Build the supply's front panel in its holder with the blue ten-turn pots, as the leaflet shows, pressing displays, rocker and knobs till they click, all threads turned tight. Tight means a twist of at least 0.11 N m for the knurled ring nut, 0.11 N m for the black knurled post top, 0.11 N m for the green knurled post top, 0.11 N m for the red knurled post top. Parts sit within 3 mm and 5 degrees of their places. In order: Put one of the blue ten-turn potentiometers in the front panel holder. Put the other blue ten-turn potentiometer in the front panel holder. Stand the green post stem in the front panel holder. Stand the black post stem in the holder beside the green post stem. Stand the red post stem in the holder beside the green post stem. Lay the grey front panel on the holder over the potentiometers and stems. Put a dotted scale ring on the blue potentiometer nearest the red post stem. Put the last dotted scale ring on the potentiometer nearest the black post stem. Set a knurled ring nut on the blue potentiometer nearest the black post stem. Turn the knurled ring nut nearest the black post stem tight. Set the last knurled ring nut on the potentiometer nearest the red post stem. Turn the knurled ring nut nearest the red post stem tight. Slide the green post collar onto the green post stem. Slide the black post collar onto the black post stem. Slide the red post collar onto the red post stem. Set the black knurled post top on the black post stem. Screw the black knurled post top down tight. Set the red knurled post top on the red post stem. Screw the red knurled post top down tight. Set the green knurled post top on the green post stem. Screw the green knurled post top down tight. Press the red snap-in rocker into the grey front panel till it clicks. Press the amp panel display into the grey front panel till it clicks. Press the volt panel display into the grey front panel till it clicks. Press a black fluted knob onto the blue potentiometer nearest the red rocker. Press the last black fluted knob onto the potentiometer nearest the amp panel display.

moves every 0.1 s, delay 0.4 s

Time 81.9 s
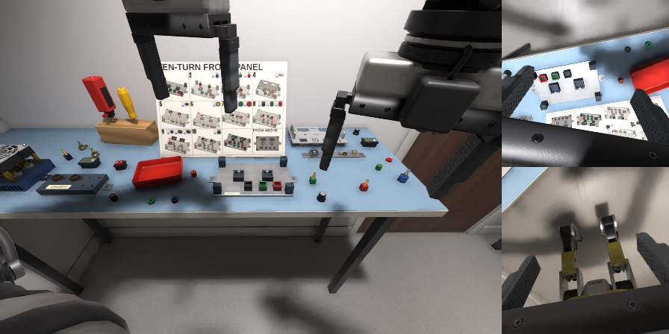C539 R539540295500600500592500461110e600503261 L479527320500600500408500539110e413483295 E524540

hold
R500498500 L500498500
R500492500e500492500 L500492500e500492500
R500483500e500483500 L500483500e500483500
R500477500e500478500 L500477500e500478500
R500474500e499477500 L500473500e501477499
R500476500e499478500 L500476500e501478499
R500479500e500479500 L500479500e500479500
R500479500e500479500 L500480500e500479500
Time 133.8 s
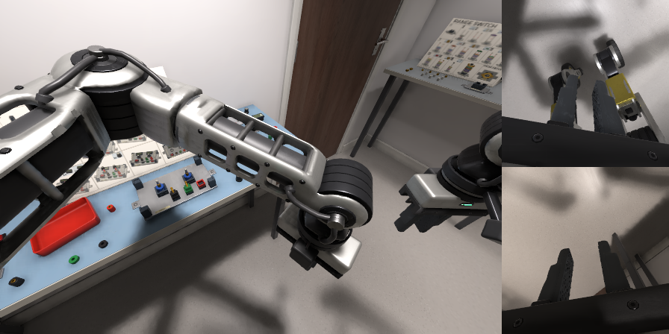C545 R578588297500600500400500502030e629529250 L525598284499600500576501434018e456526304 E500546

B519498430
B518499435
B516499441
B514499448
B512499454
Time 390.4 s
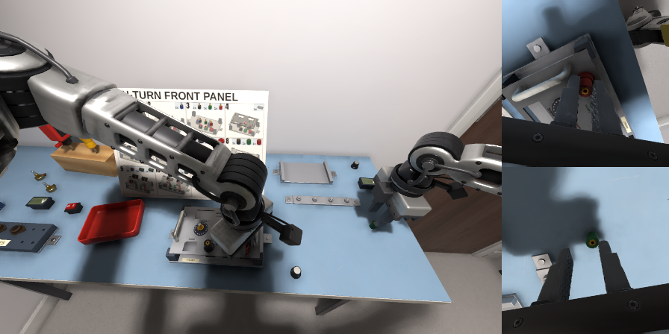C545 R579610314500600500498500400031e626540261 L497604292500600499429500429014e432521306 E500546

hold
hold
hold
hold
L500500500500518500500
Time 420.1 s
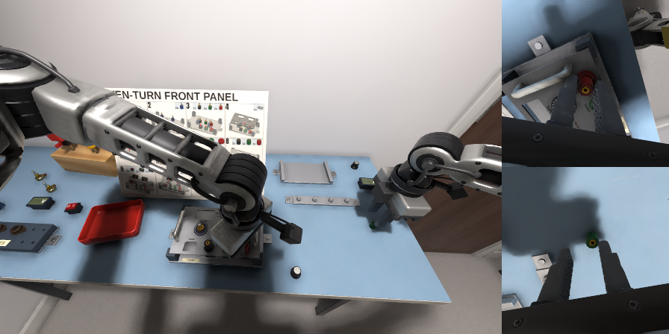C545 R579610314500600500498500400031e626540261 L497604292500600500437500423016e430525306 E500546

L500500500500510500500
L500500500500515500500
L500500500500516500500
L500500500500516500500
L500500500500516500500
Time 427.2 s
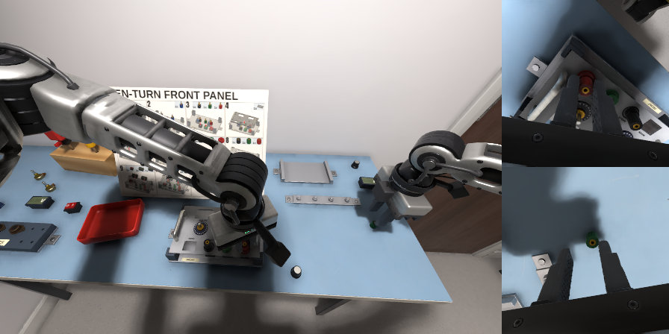C545 R579609314500600501498501400031e626540261 L497604292500600500405500468015e431524306 E500546

L500500500500523500500
L500500500500546500500
L500500500500555500500
L500500500499555501500
L500500500499555501500
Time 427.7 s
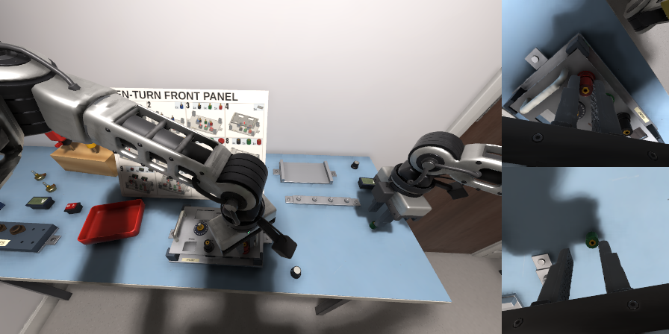C545 R579610314500600500498500400031e626540261 L497604292500600500411500454015e431524306 E500546

L499500500500552500500
L499500500500533500500
L499500500500512501500
hold
hold
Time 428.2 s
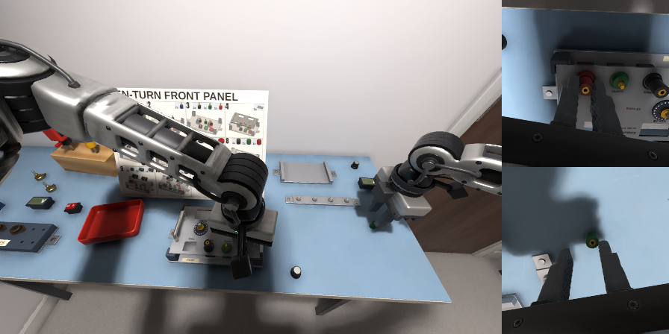C545 R579610314500600500498500400031e626540261 L497604292500600500413500550015e431523306 E500546

L500500501500500500510
L500500501500500500504
hold
hold
hold
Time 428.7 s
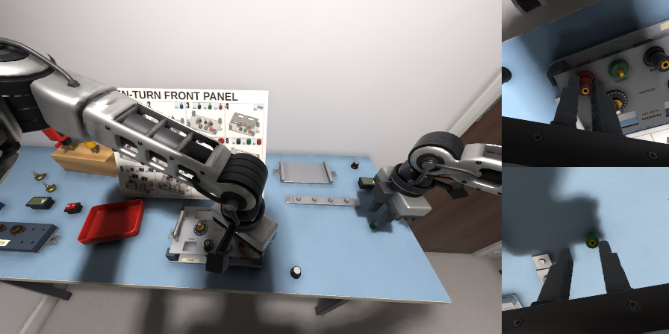C545 R579610314500600500498500400031e626540261 L497604292499600500419500559015e431523306 E500546

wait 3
R501506495 L498485500500499500500
R502512492 L492472500500497500500
R502514493 L471472500500494500500
R501513498 L449479502500492500500
R500508500 L438484503500491500500
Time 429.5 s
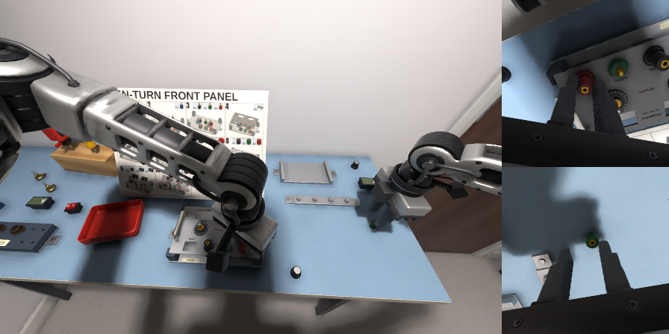C545 R579611314500600500498500400031e626540260 L497602293500600500419500558019e431521305 E500546

R499502500500500500470 L436487502500491500506e433493459
L436489502500490500500e436497450
L435490503500490501503e440504443
L435490503499491501500e446509437
L435490502499491501500
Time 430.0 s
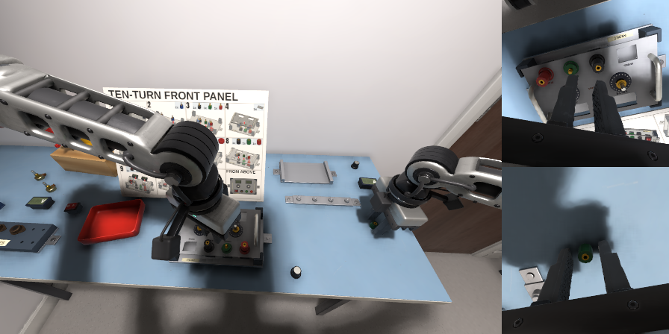C545 R580616312500600500498500400031e626542259 L475591293500600500412500548019e402515291 E500546

L436490502500491501500
L439492503500491501500
L454502502500492501500
L471512501500494501503
L486511501
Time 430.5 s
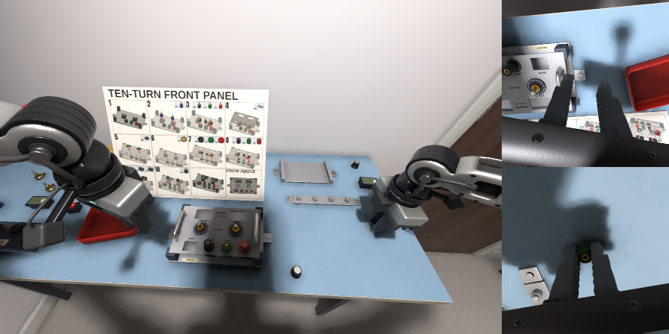C545 R580615312500600500498500400015e626541259 L437584294501600500404500530027e375521256 E500546

hold
hold
hold
hold
hold
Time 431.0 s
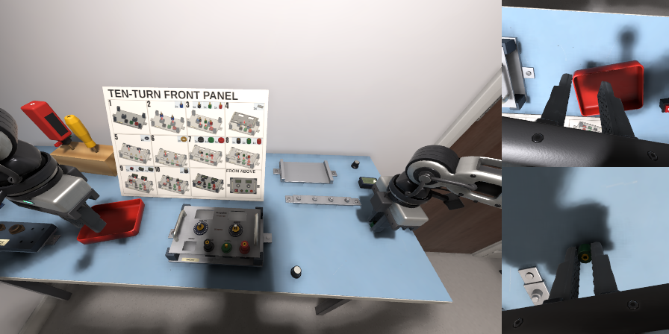C545 R580615312500600500498500400015e626541259 L423587295500600501402500521030e372527243 E500546

R500487500500495500500 L499498501500490500500
R499472500500487500500 L498495502500479500500
R494462499500475500500 L495495503500469500500
R487460498499464500500 L492498505500462499500
R478464496499459499500 L489500506500459499500
R470471494499458500500 L488501507500458500500
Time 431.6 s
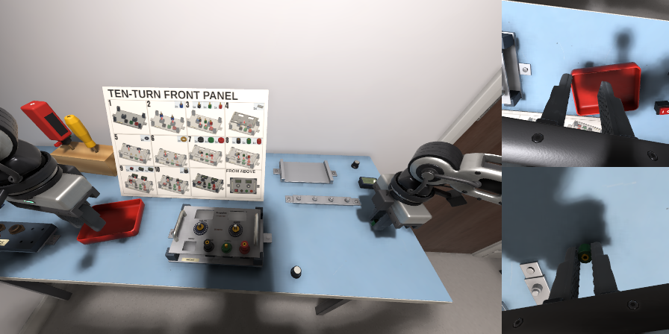C545 R579607312500600501512501401015e627540258 L422585296499600501400499500030e372527244 E500546

R461480493500457500500 L487503507500457500500
R454487492500457500500e484501533 L486504508500457500500
R448494491500458500500 L486505508500457500500
R444498490499458500500 L486505508500458500500
R442500489499458500500 L486505509500458500500
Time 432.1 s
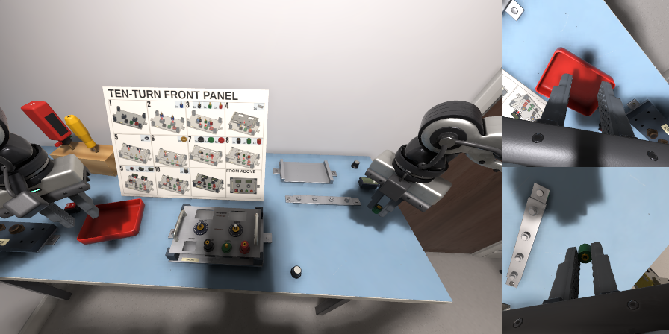C545 R566592309500600500573500432015e624538266 L417586299500600500424500436030e371528242 E500546

R442500489500458501500 L486506509500457500500
R441500489500458501500 L486507508500457500500
R441500488500458501500e448500539 L485506508500458500500
R441500488500458500500e445500535 L484507509501458500500e500500500
R442500489500458500500e443502528 L485507509501457500500e500498501
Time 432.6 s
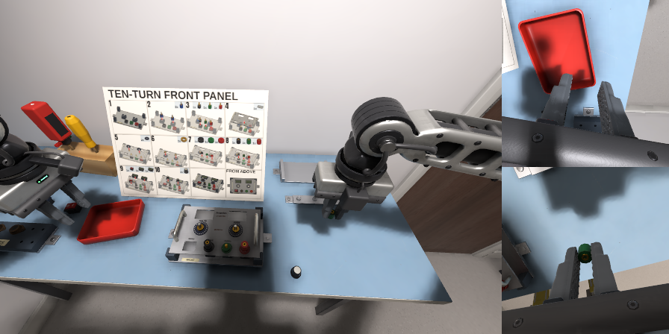C545 R533590303500600500599500513015e607541288 L408589303500600499502499400030e371529241 E500546

R444502489500458501500e444501521 L485506509500457500500e501498503
R447506490500458501500 L485507509500458500503e501499504
R453511491500459501500 L485508509500458500500
R462516493500461501500 L485507508500457500500
R475519496500468501500 L485507508500457500500
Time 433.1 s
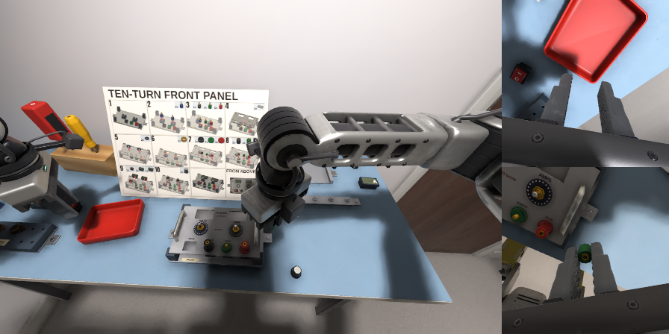C545 R502591296500600500560500580015e576542305 L400593308500600500573500432030e372529242 E500546

R488519498500477501500 L486507509500458501500
R496512499500488501500 L486508509500458501500
R500504500500496500500 L486508509500457500500
R500500500 L485508508500457500500
R500500500e499501500 L486508508500458500500e501496507
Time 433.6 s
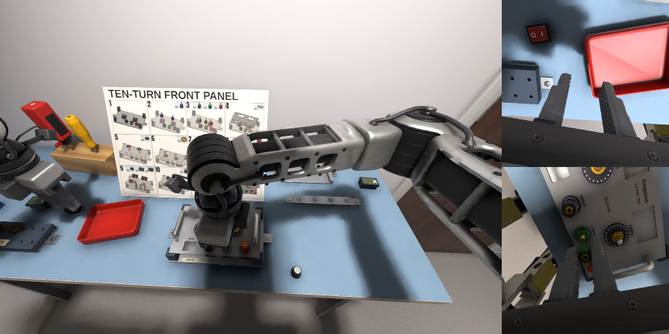C545 R487600293500600499505501600015e559544307 L392597313500600500600500505033e372529244 E500546

L487508508500458500500
L486507508500457501500
L487509507500457501500
L488510507500458500500
L489510506500458500500
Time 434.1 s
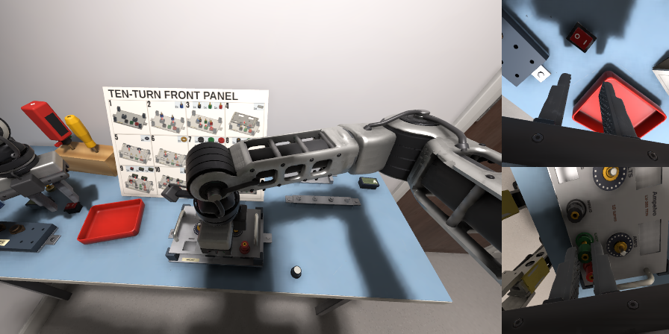C545 R487600293500600499504501600015e558545307 L384601317501600500566500576033e373527248 E500546

L491510506500460501500
L494509504500468501500
L497508501500478500500
L499504500501488500500
hold
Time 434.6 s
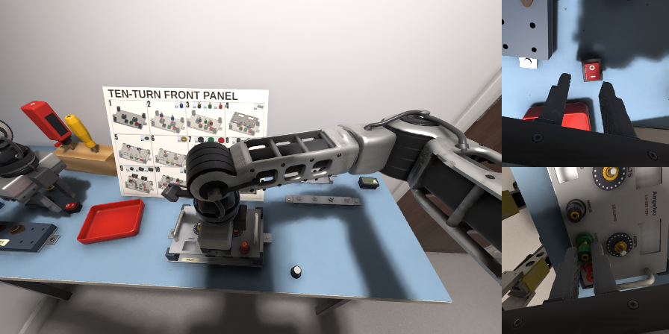C545 R487600293500600499504501600015e558545307 L378607321500600499495501600033e374528252 E500546

L500500500
hold
hold
R499501499
R499502499
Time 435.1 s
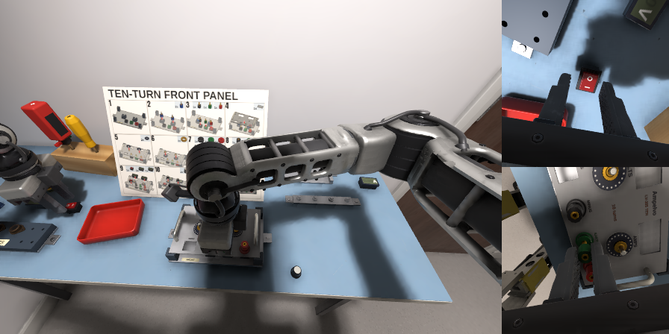C545 R487600293500600499504501600015e558545307 L378608321500600500479500598033e374529253 E500546

R499503499
R499504500
R500504500
R500504500
R500504500
R500504500
hold
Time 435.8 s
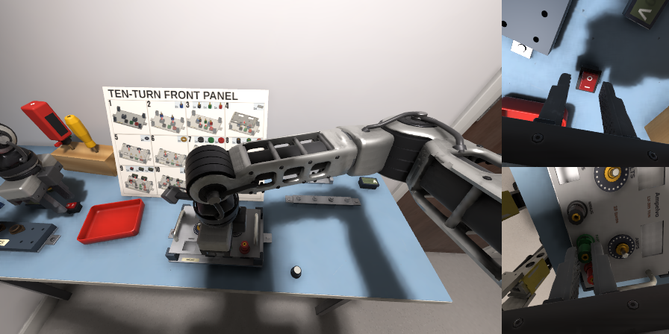C545 R487602293500600500504500600015e558546307 L378608321500600500480500598033e374529253 E500546

hold
R500500500
hold
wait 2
R500501500500525500504
R500502500500549500500
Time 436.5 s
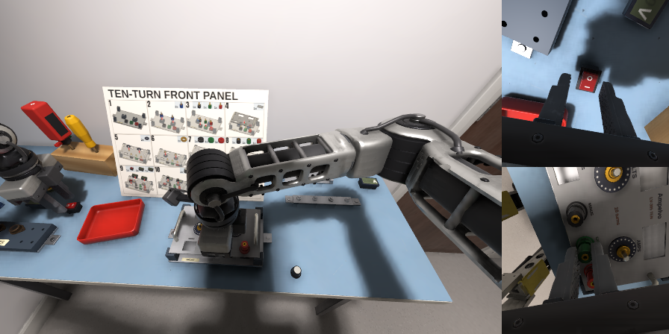C545 R487603293500600499504501600015e558546307 L378608321500600500480500598033e374529253 E500546

R500502500500558500500
R500502500500559500500
R500503500500560500500e501517495
R500503500500560500500
R500502500500560500500
R500502500500559500500
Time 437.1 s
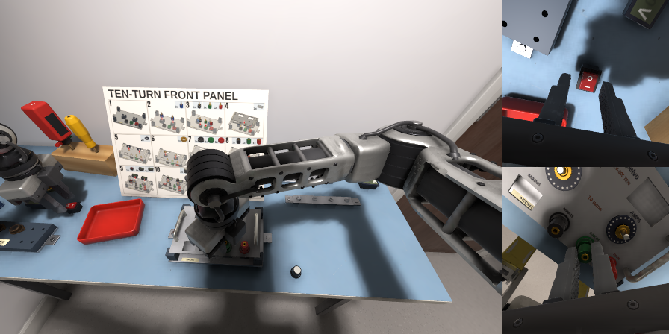C545 R487603293500600500574500567015e558550306 L378608321500600500480500598033e374529253 E500546

R500503500500559500500
R500503500500559500500e501505498
R500503500499560500500
R501503500499560500500e501500500
R501503500500560500500
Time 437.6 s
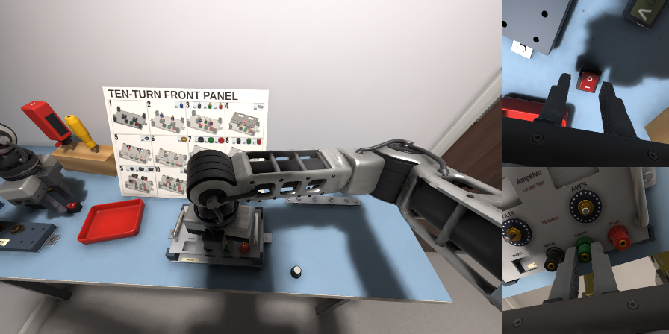C545 R487603293500600500588500453015e558557304 L378608321500600500480500598033e374529253 E500546

R501503500500559500500e501500500
R501502500499559500500e499499500
R501503500499559500500e500502499
R501503500499560499500e499500500
R500503499500560499500
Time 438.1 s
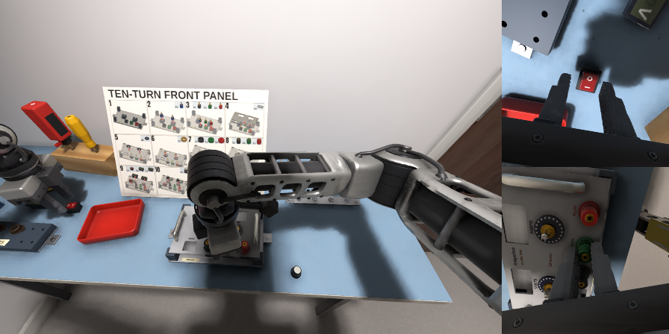C545 R487603293499600500498500400015e558558304 L378608321500600500480500598033e374529253 E500546

R500503499500559499500e499500500
R500503499499559500500e501500500
R501503500499560500500e501500500
R500502500499560500500e501501500
R500502500500559500500
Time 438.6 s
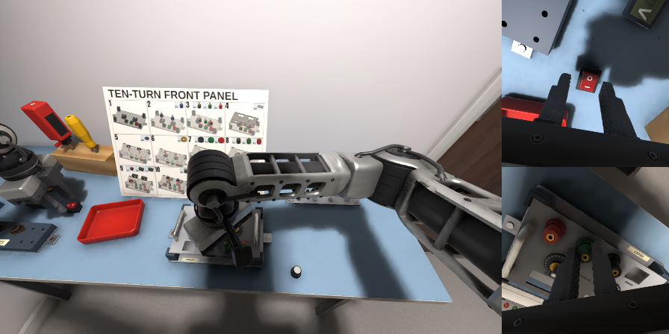C545 R487603293500600500410500457015e558558304 L378608321500600500480500598033e374529253 E500546

R500503499500559500500e500500500
R500503499499560500500
R500502500499556500510
R500502500500535500506
R500501500500508500500
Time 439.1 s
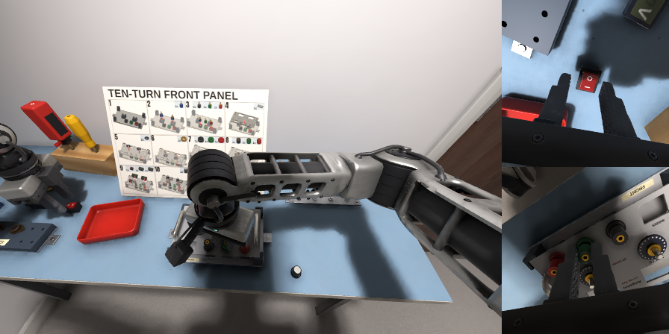C545 R487603293499600500421499562015e558558304 L378608321500600500480500598033e374529253 E500546

R500500500500477500500
R500500500501453500500
R500500500501442500500
R500500500500440499500
R500500500500440499500
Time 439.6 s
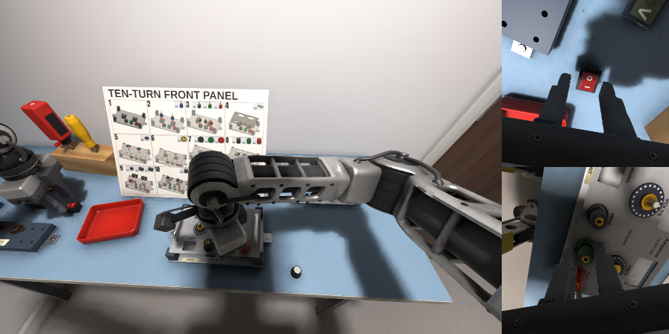C545 R487604293499600500441500581021e558560303 L378608321500600500480500598033e374529253 E500546

R500500500500440500500
R500500500500440500500
R500500500500440500500
R500500500500440500500
R500500500500440500500
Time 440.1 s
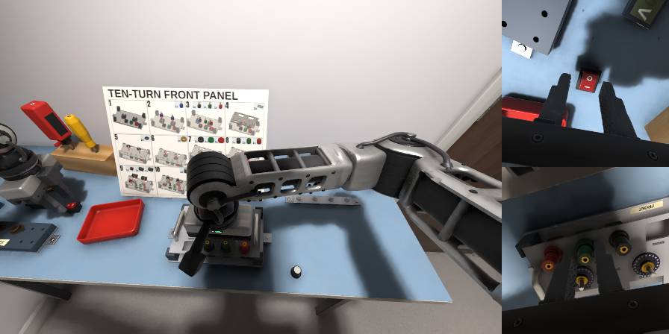C545 R487604293500600500404500472021e558552306 L378608321500600500480500598033e374529253 E500546

R500500500500440500500
R500500500500440500500
R500500500500440500500
R500500500500440500500
R500500500500440500500
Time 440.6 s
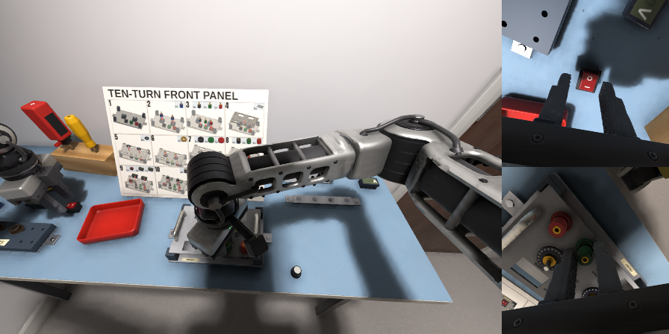C545 R487604293500600500483500401021e558545307 L378608321500600500480500598033e374529253 E500546

R500500500500440500500
R500500500500440500500
R500499500500440500500
R500500500500440500500
R500500500500440500500
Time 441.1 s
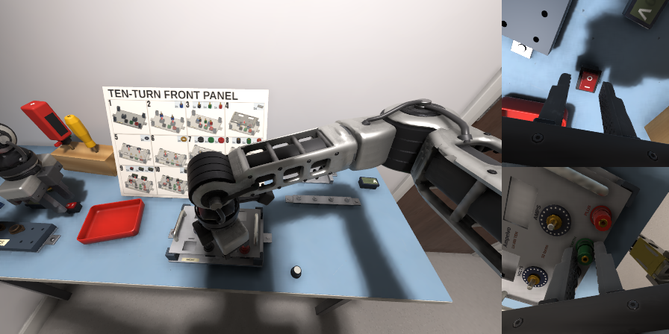C545 R487604293500600500575500434021e557540308 L378608321500600500480500598033e374529253 E500546

R500500500500440500500
R500500500501440500500
R500500500501441500500
R500500500500441500500
R500500500500440499500
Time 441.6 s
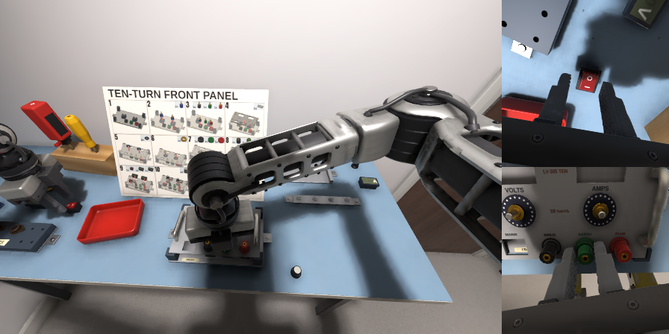C545 R487604293500600500587501549021e557536309 L378608321500600500480500598033e374529253 E500546

R500500500501444499500
R500500500500465500500
R500500500500487500500
hold
hold
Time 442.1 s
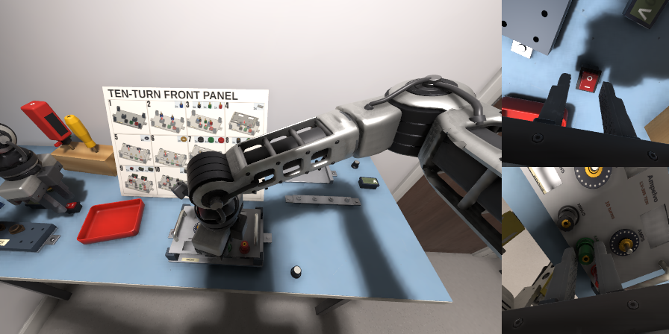C545 R487604293500600500501500600021e556533309 L378608321500600500480500598033e374529253 E500546

R500500500500500500489
hold
hold
hold
R500500500500505500500
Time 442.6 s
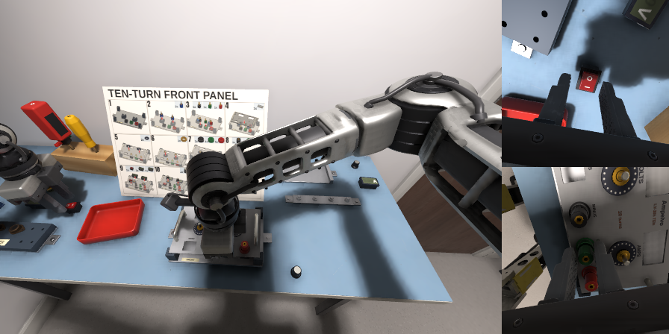C545 R487604293500600500496500600015e556533309 L378608321500600500480500598033e374529253 E500546

R500500500500525500494
R500500500500547500504
R500500500500557501500
R500500500500559501500
R500500500499560500500
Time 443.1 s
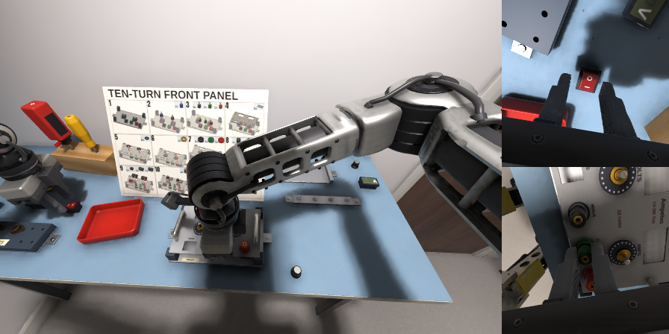C545 R487604293500600500512500599015e556533309 L378608321500600500480500598033e374529253 E500546

R500500500499560500500
R500500500500559500500
R500500500500559500500
R500500500500560501500
R500500500500560501500
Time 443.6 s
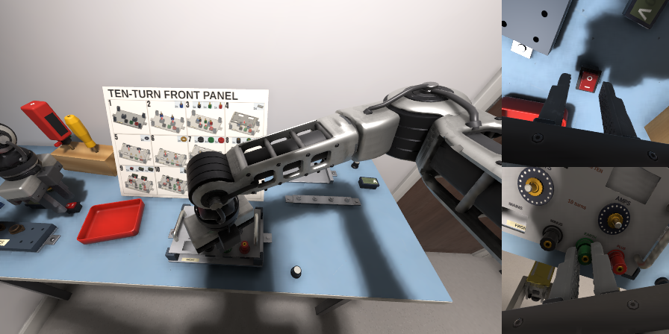C545 R487604293500600500594500535015e556537309 L378608321500600500480500598033e374529253 E500546

R500499500500560500500
R500499500499560500500
R500499500500559501500
R500499499500559501500
R500499499500560500500
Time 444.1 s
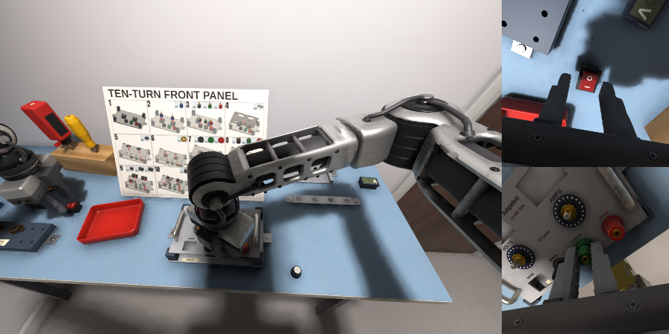C545 R487604293500600500564500423015e557540308 L378608321500600500480500598033e374529253 E500546

R500499500499560500500
R500499500500559500500
R500499500500559500500
R500499500500560500500
R500499500500560500500
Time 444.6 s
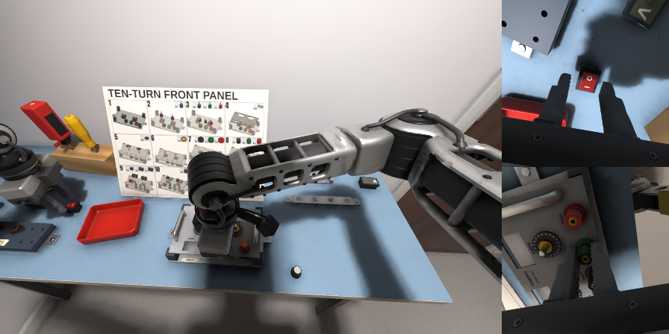C545 R487604293500600500460500409015e558546307 L378608321500600500480500598033e374529253 E500546

R500499500500559500500
R500499500500559500500
R500499500500560500500
R500499500500560500500
R500499499500559501500
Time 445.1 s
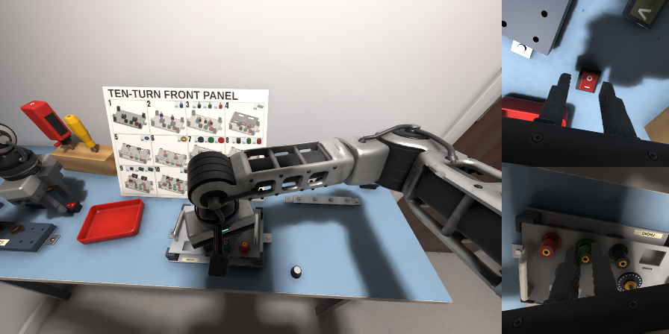C545 R487604293500600500400500496015e558551306 L378608321500600500480500598033e374529253 E500546

R500499499500555501510
R500499500499535500506
R500499500499509499500
R500500500500477499500
R500500500500452500500
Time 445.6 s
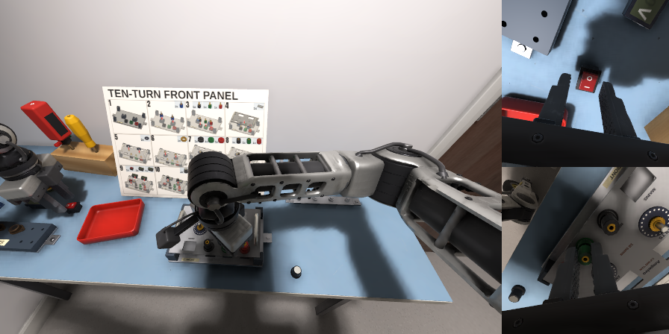C545 R487603293499600500446499584025e558559303 L378608321500600500480500598033e374529253 E500546

R500500500500442500500
R500500500500440500500
R500500500500440500500
R500500500500440500500
R500500500500440500500
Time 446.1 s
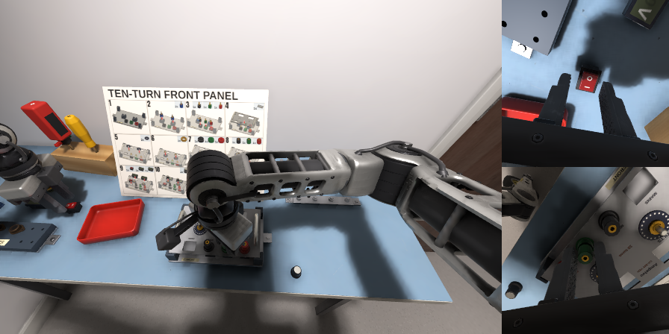C545 R487603293500600500406500535021e558555304 L378608321500600500480500598033e374529253 E500546

R500500500500440500500
R500500500500440500500
R500500500500440500500
R500500500499440500500
R500500500499440500500
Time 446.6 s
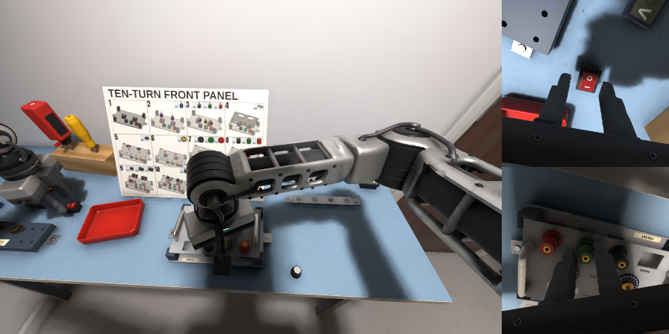C545 R487603293500600500428500430021e558548307 L378608321500600500480500598033e374529253 E500546

R500499500500440500500
R500500500500440501500
R500500500500440500500
R500500500500441500500
R500500500500440500500
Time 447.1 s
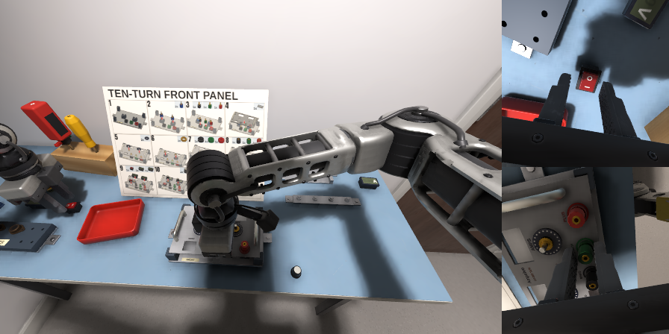C545 R487603293500600500521500402021e557543308 L378608321500600500480500598033e374529253 E500546

R500500500500440500500
R500500500500440500500
R500500500500440500500
R500500500500440500500
R500500500500440500500
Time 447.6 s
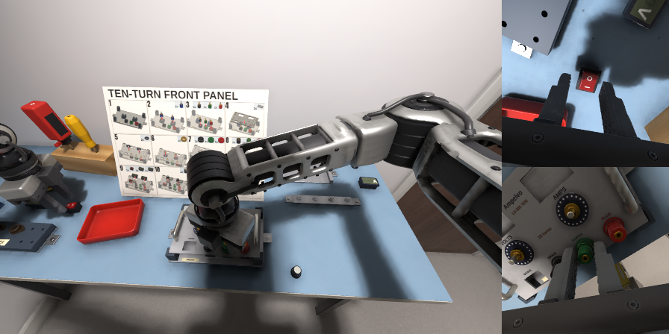C545 R487603293500600500599500488021e557538308 L378608321500600500480500598033e374529253 E500546

R500500500500440500500
R500500500500440500500
R500500500500440500500
R500499500500444500500
R500500500500465500500
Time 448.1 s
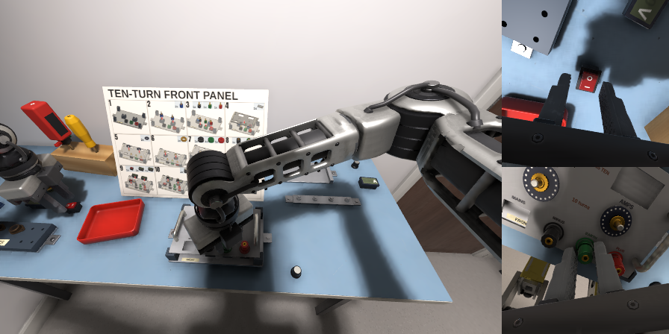C545 R487603293500600500554500584021e556535309 L378608321500600500480500598033e374529253 E500546

hold
R500500500
R500500500500500500500
hold
R500500500500500500489
